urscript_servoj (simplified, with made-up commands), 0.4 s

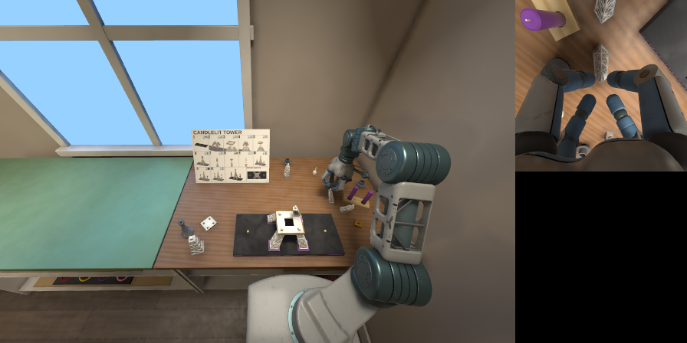R joints 63 -55 31 90 -1 60 -96, 563 -203 122, 0 1 -100, 3 100 1, 30, tips 0 -24 158, 24 0 157, 0 24 158, -24 0 158. Torso joints 580. Base. Head 0 45. Camera 21 163 754, 71 0 -71, 0 -100 0
servoj([1.0920, -0.9580, 0.5386, 1.5646, -0.0101, 1.0414, -1.6682])
rq_move(208)
set_thumb([0.000, -0.024, 0.158])
set_index([0.024, 0.000, 0.157])
set_middle([0.000, 0.024, 0.158])
set_ring([-0.024, 0.000, 0.158])
set_torso([0.580])
set_base([0.000, 0.000, 0.0000])
set_head([0.0008, 0.7879])

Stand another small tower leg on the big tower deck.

servoj([1.0943, -0.9646, 0.5403, 1.5739, -0.0058, 1.0269, -1.6672])
set_base([0.000, 0.000, 0.0002])
